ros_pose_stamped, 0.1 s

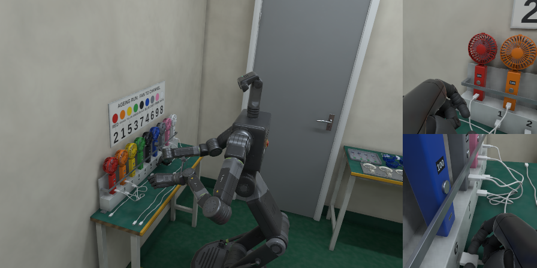R 607 -149 29, 59 -2 -81, -9 -100 -4, 4, tips 16 33 106, 19 60 108, 7 45 63, -10 43 56, -22 42 51. L 434 261 162, 68 -32 -66, -65 -68 -34, 9, tips 17 -30 107, 18 -65 108, 7 -44 74, -10 -40 66, -21 -39 59. Base. Camera -187 1497 1023, 27 -88 -38, -95 -32 7
right_pose: {position: {x: 0.6072, y: -0.1490, z: 0.0293}, orientation: {x: -0.949, y: 0.048, z: -0.312, w: 0.004}}
right_gripper: {position: 0.0041}
right_thumb: {thumb_x: 0.0159, thumb_y: 0.0332, thumb_z: 0.1062}
right_index: {index_x: 0.0188, index_y: 0.0595, index_z: 0.1082}
right_middle: {middle_x: 0.0066, middle_y: 0.0450, middle_z: 0.0629}
right_ring: {ring_x: -0.0100, ring_y: 0.0431, ring_z: 0.0558}
right_little: {little_x: -0.0221, little_y: 0.0415, little_z: 0.0507}
left_pose: {position: {x: 0.4345, y: 0.2608, z: 0.1623}, orientation: {x: -0.819, y: 0.402, z: -0.409, w: 0.007}}
left_gripper: {position: 0.0094}
left_thumb: {thumb_x: 0.0171, thumb_y: -0.0298, thumb_z: 0.1065}
left_index: {index_x: 0.0179, index_y: -0.0647, index_z: 0.1075}
left_middle: {middle_x: 0.0066, middle_y: -0.0437, middle_z: 0.0737}
left_ring: {ring_x: -0.0100, ring_y: -0.0399, ring_z: 0.0661}
left_little: {little_x: -0.0213, little_y: -0.0388, little_z: 0.0594}
base: {forward: 0.0000, left: 0.0000, turn_left: 0.000}

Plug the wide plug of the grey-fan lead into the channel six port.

right_pose: {position: {x: 0.6126, y: -0.1495, z: 0.0301}, orientation: {x: -0.949, y: 0.052, z: -0.312, w: 0.003}}
right_gripper: {position: 0.0000}
right_thumb: {thumb_x: 0.0201, thumb_y: 0.0514, thumb_z: 0.0967}
right_index: {index_x: 0.0222, index_y: 0.0403, index_z: 0.0950}
right_middle: {middle_x: 0.0066, middle_y: 0.0450, middle_z: 0.0628}
right_ring: {ring_x: -0.0101, ring_y: 0.0432, ring_z: 0.0555}
right_little: {little_x: -0.0218, little_y: 0.0415, little_z: 0.0508}
left_pose: {position: {x: 0.4349, y: 0.2609, z: 0.1622}, orientation: {x: -0.819, y: 0.402, z: -0.409, w: 0.007}}
left_gripper: {position: 0.0091}
left_thumb: {thumb_x: 0.0172, thumb_y: -0.0298, thumb_z: 0.1065}
left_index: {index_x: 0.0178, index_y: -0.0645, index_z: 0.1074}
left_middle: {middle_x: 0.0066, middle_y: -0.0437, middle_z: 0.0738}
left_ring: {ring_x: -0.0101, ring_y: -0.0400, ring_z: 0.0663}
left_little: {little_x: -0.0210, little_y: -0.0389, little_z: 0.0594}
base: {forward: 0.0001, left: 0.0002, turn_left: 0.000}
